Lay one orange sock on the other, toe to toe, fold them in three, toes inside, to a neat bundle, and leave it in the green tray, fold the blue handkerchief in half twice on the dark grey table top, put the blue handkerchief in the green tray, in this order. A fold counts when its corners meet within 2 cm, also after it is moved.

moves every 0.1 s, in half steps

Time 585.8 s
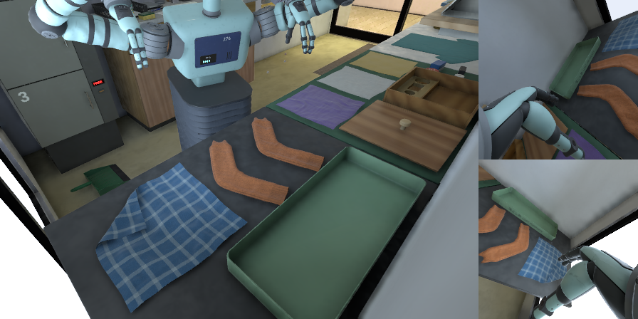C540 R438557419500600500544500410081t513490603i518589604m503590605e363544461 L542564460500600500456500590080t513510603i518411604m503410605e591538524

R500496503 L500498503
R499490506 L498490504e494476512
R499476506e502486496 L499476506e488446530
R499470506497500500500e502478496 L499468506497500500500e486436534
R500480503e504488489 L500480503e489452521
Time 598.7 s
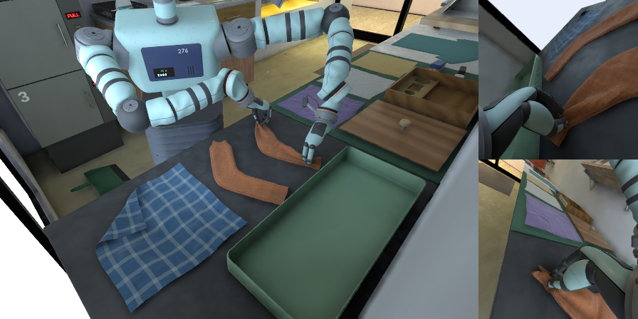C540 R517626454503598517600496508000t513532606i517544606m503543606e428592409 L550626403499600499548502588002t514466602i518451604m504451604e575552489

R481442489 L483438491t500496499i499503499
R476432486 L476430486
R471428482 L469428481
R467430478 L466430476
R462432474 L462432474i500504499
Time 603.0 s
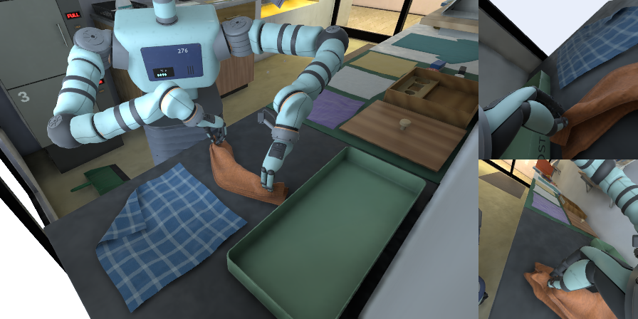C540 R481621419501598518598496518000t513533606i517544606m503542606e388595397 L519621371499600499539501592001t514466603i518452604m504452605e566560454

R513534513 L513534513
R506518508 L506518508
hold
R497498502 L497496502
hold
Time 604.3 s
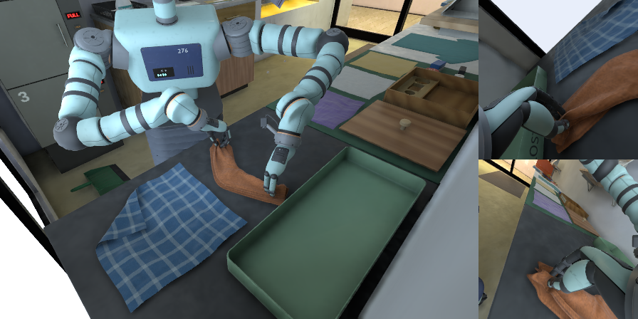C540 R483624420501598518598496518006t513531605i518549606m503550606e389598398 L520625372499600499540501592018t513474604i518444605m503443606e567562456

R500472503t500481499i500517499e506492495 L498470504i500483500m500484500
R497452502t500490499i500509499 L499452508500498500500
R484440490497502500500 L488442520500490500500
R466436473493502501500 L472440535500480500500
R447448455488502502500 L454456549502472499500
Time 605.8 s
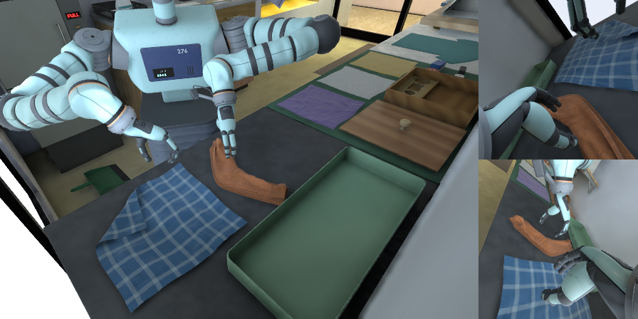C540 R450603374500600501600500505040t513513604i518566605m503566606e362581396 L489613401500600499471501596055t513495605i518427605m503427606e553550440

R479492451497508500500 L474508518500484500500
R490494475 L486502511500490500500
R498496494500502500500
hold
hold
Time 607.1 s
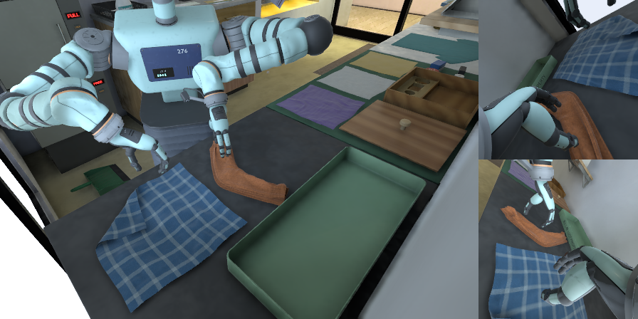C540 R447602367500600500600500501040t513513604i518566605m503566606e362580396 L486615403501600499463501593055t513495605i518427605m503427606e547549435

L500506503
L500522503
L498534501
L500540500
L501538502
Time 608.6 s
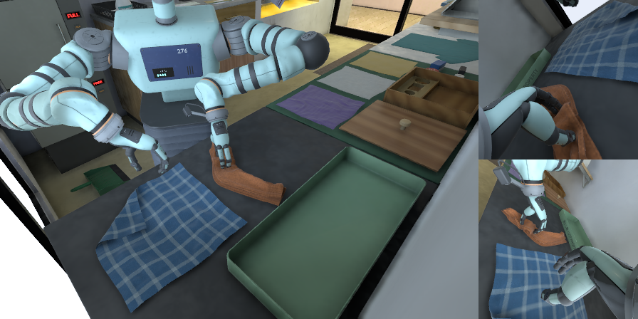C540 R447602367500600500600500501040t513513604i518566605m503566606e362580396 L486627403500600499463501593041t513488605i518434605m503433605e547558433

Lt501489498i500507499m500505499
Lt501489498i500507499m500505499
Lt501492499i500506499m500505500
Lt500494499i500505499m500504500
Lt500495500i500505500m500504500
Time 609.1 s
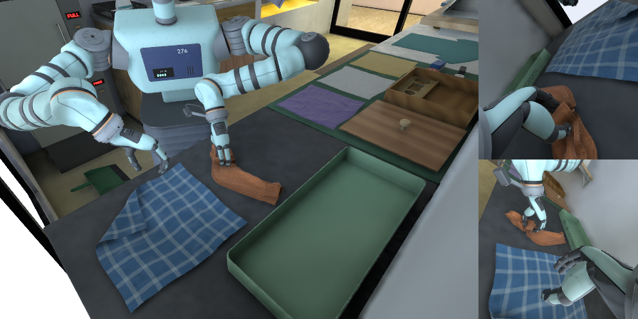C540 R447602367500600500600500501040t513513604i518566605m503566606e362580396 L486627403501600499463501593021t513476603i518443604m504441604e547558433

L500500503m500503500
Lt500496500i500504500m500504500
Lt500496499i500504499m500504500
Lt500496499i500505499m500504500
Lt500496499
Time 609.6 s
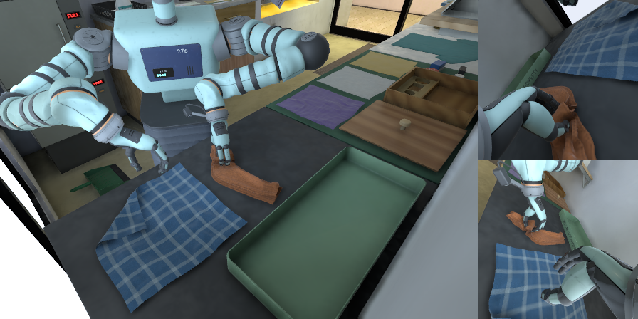C540 R447602367500600500600500501040t513513604i518566605m503566606e362580396 L486627403501600499463501593012t513472602i518447604m504446604e547558433

Lm500502500
L501498502t500497500i500503500m500502500
L503480495t500497500
L508458488t500496499m500502500
L514442482501500502500t500496499i499504499m500502500
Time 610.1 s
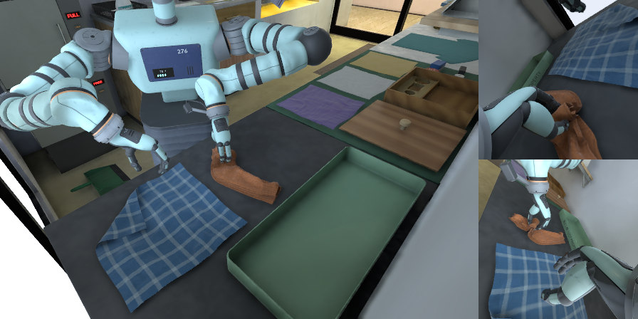C540 R447602367500600500600500501040t513513604i518566605m503566606e362580396 L487621401500600499463501593007t513470602i518450604m504449604e548556434

L515430478t500495499m500503500
L516424475500502500500
L517422474i500504499
L519418469499502498500m500502499
L520414467497502500500t501495498i500505499
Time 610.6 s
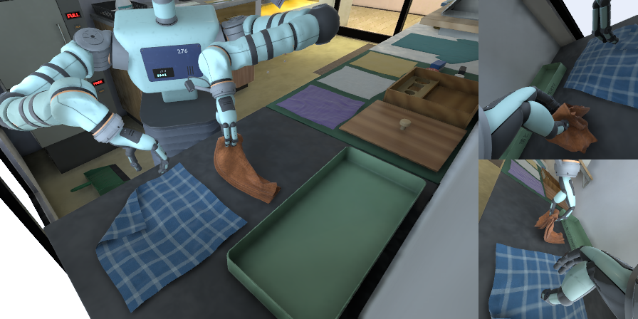C540 R447602367500600500600500501040t513513604i518566605m503566606e362580396 L492601392500600499465501594006t513469603i517451604m504450604e552544441

L521412465496502498500
L524410466496504498500m500502500
L524410466496504498500t501494499
L521412465496504498500
L521410465496502498500m500502499
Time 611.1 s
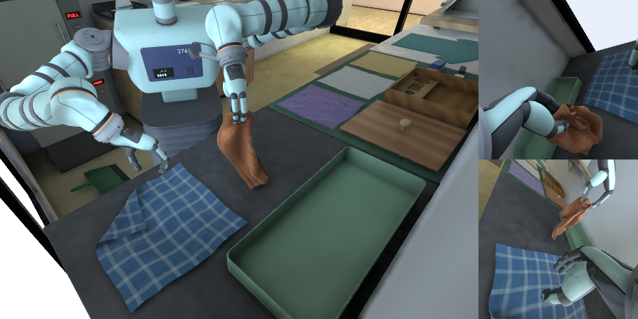C540 R448602367500600500600500501040t513513604i518566605m503566606e362580396 L498577382501600496468504595006t513469603i517451605m503451605e554536447

L522412467496502498500t501493498i500505498m500503499
L519426472494504499500i500506498
L514442479
L507466489
L502486499m500503499
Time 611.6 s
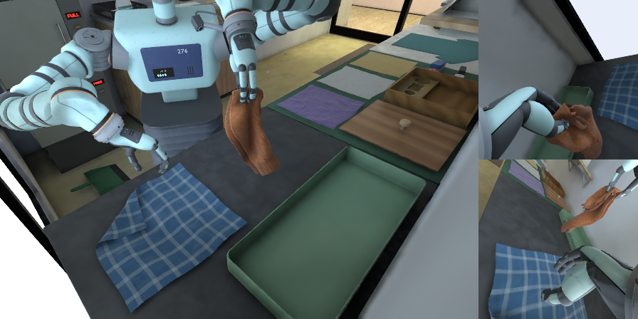C540 R448602367500600500600500501040t513513604i518566605m503566606e362580396 L502562376502600494470507595005t513469603i518451605m503451605e552532448

hold
hold
hold
hold
L500498503
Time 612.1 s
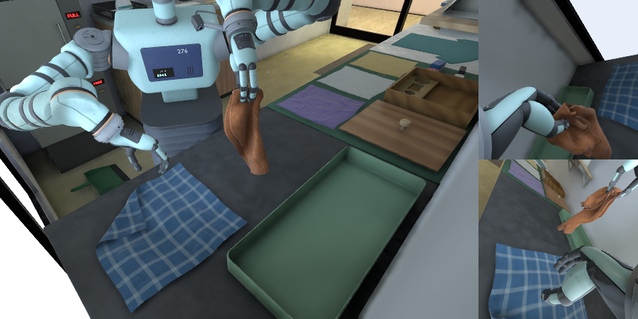C540 R448602367500600500600500501040t513513604i518566605m503566606e362580396 L502562376502600493470507595005t513469603i518451605m503452605e552532448

L501498502
hold
hold
hold
hold
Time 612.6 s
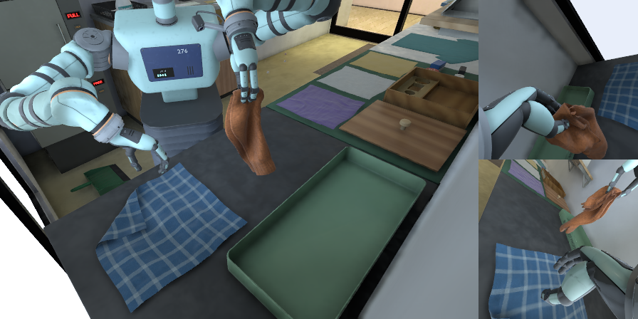C540 R448602367500600500600500501040t513513604i518566605m503566606e362580396 L503562376502600493470507595005t513469603i518451605m503452605e553532448

hold
hold
hold
hold
hold
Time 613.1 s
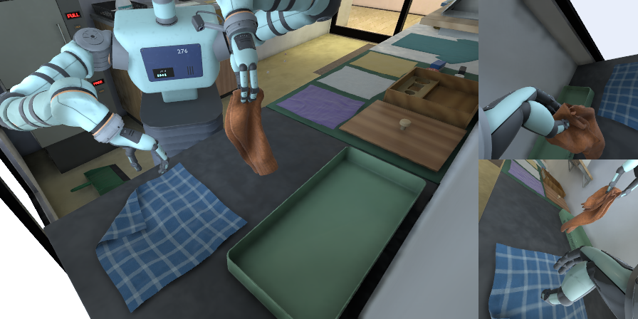C540 R448602367500600500600500501040t513513604i518566605m503566606e362580396 L503562376502600493470507595005t513469603i518451605m503452605e553532448

hold
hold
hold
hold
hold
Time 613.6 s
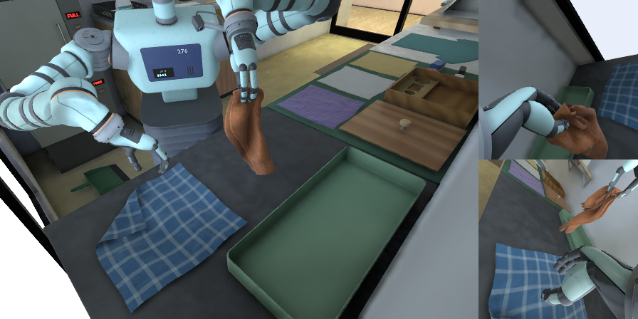C540 R448602367500600500600500501040t513513604i518566605m503566606e362580396 L503562376502600493470507595005t513469603i518451605m503452605e553532448

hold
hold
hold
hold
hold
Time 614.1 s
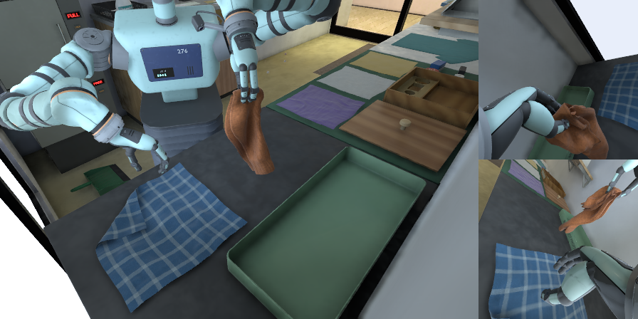C540 R448602367500600500600500501040t513513604i518566605m503566606e362580396 L503562376502600493470507595005t513469603i518451605m503452605e553532448

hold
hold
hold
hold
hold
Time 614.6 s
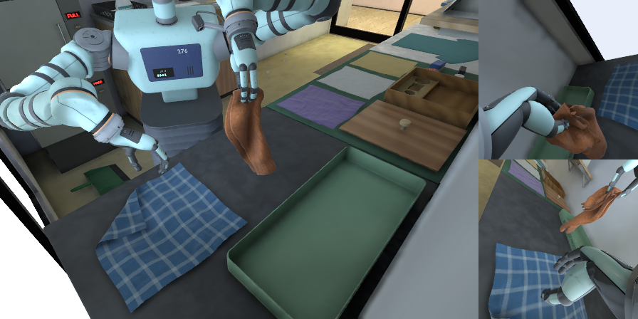C540 R448602367500600500600500501040t513513604i518566605m503566606e362580396 L503562376502600493470507595005t513469603i518451605m503452605e553532448

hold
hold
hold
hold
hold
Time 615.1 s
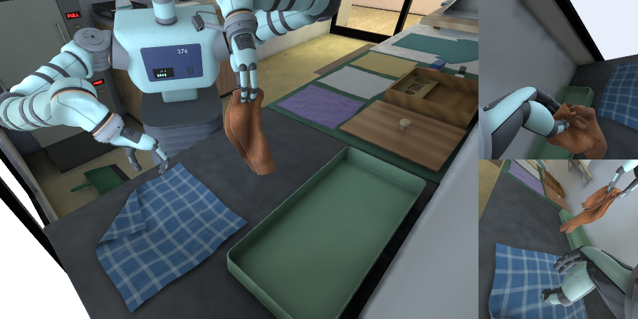C540 R448602367500600500600500501040t513513604i518566605m503566606e362580396 L503562376502600493470507595005t513469603i518451605m503452605e553532448

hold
L514496482496502498500
L529494456493504498500
L539494436490506497500
L547494424488506497500
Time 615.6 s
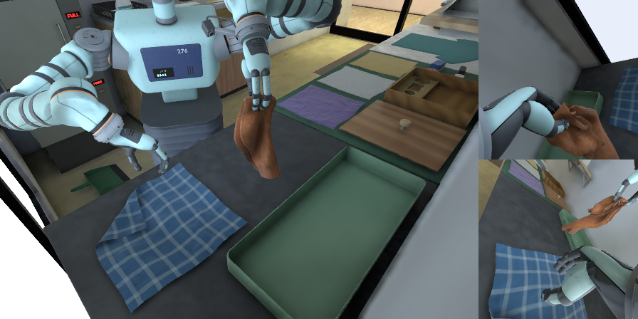C540 R448602367500600500600500501040t513513604i518566605m503566606e362580396 L510561364503599488473512596005t514469603i518451605m503452605e553535446

L549494420488506497500
L551494419486506496500
L549498420485506497500e485526471
L547506424483506495500t500493498e486530473
L535528444481506495500e499534486
